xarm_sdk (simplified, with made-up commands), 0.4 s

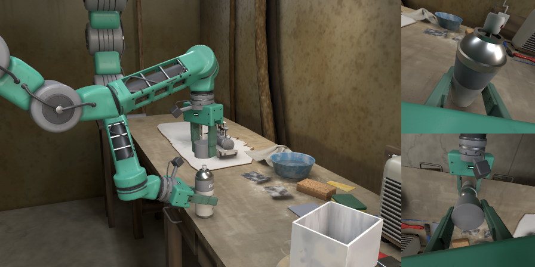R 330 142 188, 3 1 -100, -86 51 -2, 53. L 348 155 50, 72 60 -35, 64 -77 0, 51. Base. Camera 587 -778 502, -27 93 -26, 96 28 0
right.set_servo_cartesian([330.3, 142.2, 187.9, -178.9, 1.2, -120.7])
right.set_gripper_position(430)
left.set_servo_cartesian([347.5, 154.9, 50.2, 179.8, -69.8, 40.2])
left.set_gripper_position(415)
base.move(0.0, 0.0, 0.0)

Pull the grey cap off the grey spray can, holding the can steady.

right.set_servo_cartesian([330.3, 141.3, 189.6, -179.9, 0.2, -120.7])
right.set_gripper_position(356)
left.set_servo_cartesian([347.4, 154.9, 50.4, 179.3, -69.8, 40.6])
left.set_gripper_position(340)
base.move(-0.1, 0.2, 0.0)
